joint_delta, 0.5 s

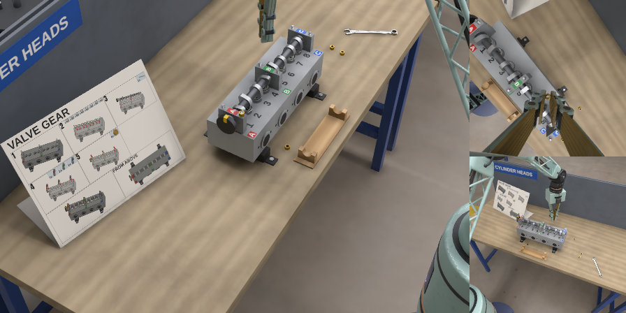R joints 20 34 93 -1 53 -63, 788 -274 229, 0 -1 -100, 69 -72 1, 11. Torso joints 120. Camera 59 1106 1438, 35 -58 -74, -86 -51 0

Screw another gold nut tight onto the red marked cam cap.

R450478541502484330489
